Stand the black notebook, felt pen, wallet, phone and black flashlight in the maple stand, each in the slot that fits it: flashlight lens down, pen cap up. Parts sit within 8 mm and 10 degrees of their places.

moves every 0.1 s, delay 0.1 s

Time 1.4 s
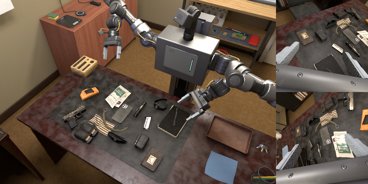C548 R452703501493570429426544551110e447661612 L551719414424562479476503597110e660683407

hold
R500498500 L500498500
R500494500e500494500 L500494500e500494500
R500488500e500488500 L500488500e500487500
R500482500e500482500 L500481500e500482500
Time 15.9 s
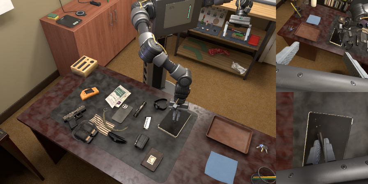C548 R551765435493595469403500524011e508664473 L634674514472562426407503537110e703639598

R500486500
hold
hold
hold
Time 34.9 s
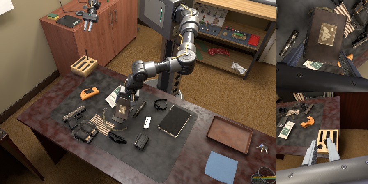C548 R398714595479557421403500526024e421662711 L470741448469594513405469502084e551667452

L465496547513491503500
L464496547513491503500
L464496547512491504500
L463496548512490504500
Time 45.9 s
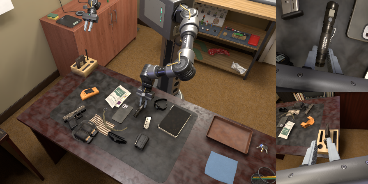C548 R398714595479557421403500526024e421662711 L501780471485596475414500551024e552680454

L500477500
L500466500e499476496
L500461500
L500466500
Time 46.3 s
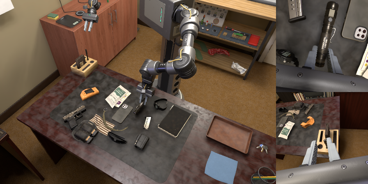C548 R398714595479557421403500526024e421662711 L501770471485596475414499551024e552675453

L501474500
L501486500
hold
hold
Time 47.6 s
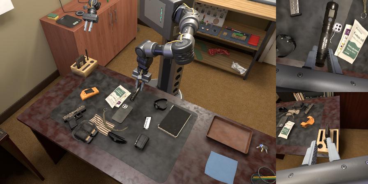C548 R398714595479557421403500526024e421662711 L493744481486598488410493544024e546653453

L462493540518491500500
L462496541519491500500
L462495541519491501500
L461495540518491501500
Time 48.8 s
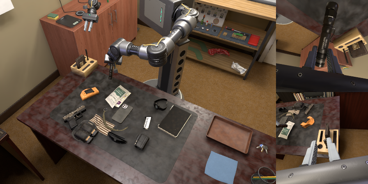C548 R398714595479557421403500526024e421662711 L445737531478581555403479493024e517667466

L461492538518491501500e483523517
L461492538518490501500e481524519
L461492538518490501500e482526521
L460493538518490501500
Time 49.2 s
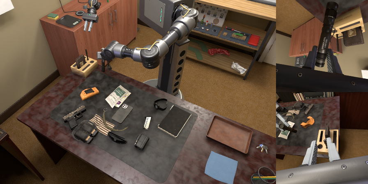C548 R398714595479557421403500526024e421662711 L429734547470564571405483475024e509677474

L460492538518490501500
L460492537518491500500
L461494536518491500500
L463503534516491501500
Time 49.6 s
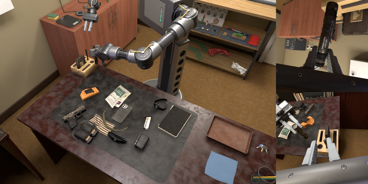C548 R398714595479557421403500526024e421662711 L412730563461544581409492460024e501688485

L468512529514491501500
L480519518509494501500
L491522508504497500500
L498515502
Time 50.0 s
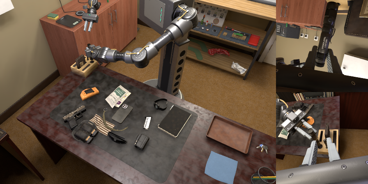C548 R397714595479557421403500526024e421662711 L402736573453530583413499450024e496699499

hold
L501500499
hold
hold
L500500500501500500500
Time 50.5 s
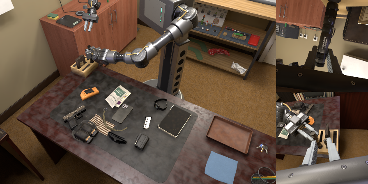C548 R398714595479557421403500526024e421662711 L401738573452530583413500450024e496701502

L500503500
L500507501
L500510501
L500510501
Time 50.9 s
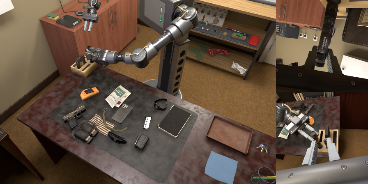C548 R398714595479557421403500526024e421662711 L401740573452529583413500450024e496702502

L500511500
L500513500
L500514500
L500512500
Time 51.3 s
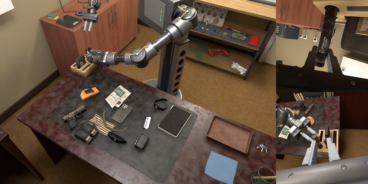C548 R398714595479557421403500526024e421662711 L401745573452529583413500450024e495704505

L501508500
hold
hold
hold
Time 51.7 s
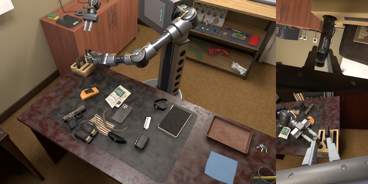C548 R398714595479557421403500526024e421662711 L401749573452529583413500450024e495705507

L500499500500500500511
hold
L500500500
hold
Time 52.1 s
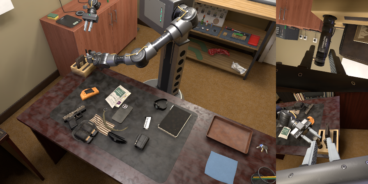C548 R398714595479557421403500526024e421662711 L401748573452529583413500450035e495705507

L503496496
L507489488
L513485477497501500503
L520486468492504500500
L525492463488506500507e513475462
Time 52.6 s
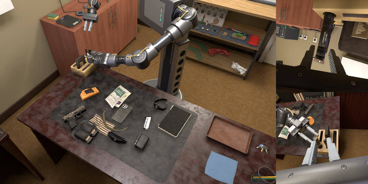C548 R398714595479557421403500526024e421662711 L404745569453531583413499450035e498704500

L525499462485507500500e510471466
L525505463483508500504e508470472
L524507464482509500500
L524507464482509500504
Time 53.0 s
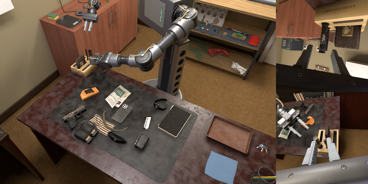C548 R398714595479557421403500526024e421662711 L413744554460547579409490459046e503693486

L524507464482509500500
L524506463482509499505
L524506463482508499500
L523506463482508500504
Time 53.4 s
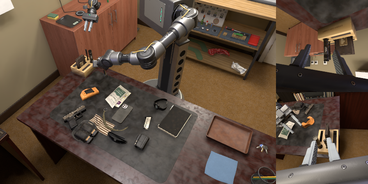C548 R398714595479557421403500526024e421662711 L423747538469566569405481475055e505682479

L524507462482508500500
L524506463483508499504
L524505463483508499500e507473491
L523505462482508500505e507475491
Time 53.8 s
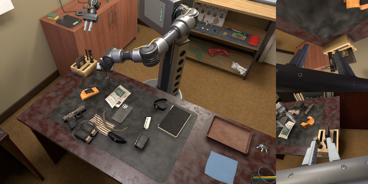C548 R398714595479557421403500526024e421662711 L433749523475581553403477491063e509672473

L523505462482508500500
L523505462482508499504
L522504461482508499500
L522505462482508500504
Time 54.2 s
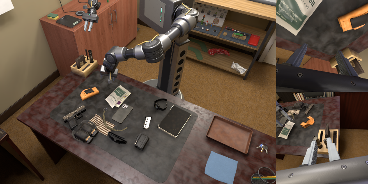C548 R398714595479557421403500526024e421662711 L442751507480592534403476508072e512663470

L523504462482508500500
L523503462482508499505e508485495
L523504461482508499500e507485496
L522503462482508500504
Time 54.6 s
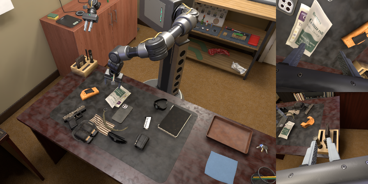C548 R398714595479557421403500526024e421662711 L451753491483598511405480525081e516657467

L522503461482508500500
L522504462483508500509
L522503461483508500500e513502492
L522506463483508500500e514508491
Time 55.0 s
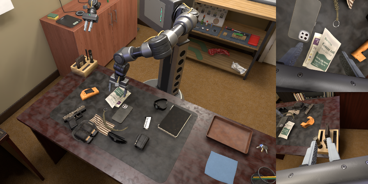C548 R398714595479557421403500526024e421662711 L460755475482598489409488540094e521654464

L521514465483507500500
L516520472487505500500
L509523483492503500500e506522496
L503517493e505520497
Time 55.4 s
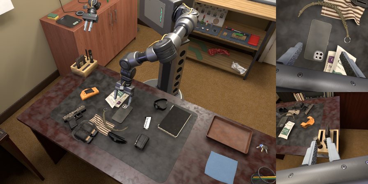C548 R398714595479557421403500526024e421662711 L468760461480593469414498550094e526658461

L501509498e503512499
L500501500499500500500e500502499
Le499501501
L500500501
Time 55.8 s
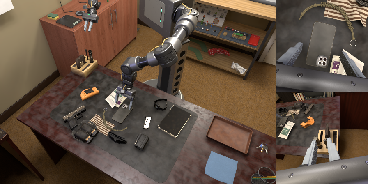C548 R398714595479557421403500526024e421662711 L469764459480592466414500551094e527663460

hold
hold
L500512500
L500525500
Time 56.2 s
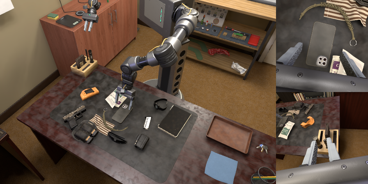C548 R398714595479557421403500526024e421662711 L469764459480592466414500551094e527663460

L501533500501501500500
L500532499
L500526500
L500519501
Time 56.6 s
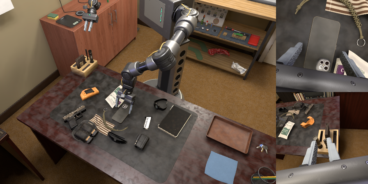C548 R398714595479557421403500526024e421662711 L469776459480592467414500552094e526671462

L500509501
hold
L501502500500500500500
L501502500500500500460
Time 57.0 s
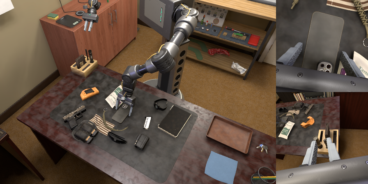C548 R398714595479557421403500526024e421662711 L469781459480592467414500552094e525675462

L501502500500500500460
L501502500500500500460
L501502499501500500490
L501502499501500500490
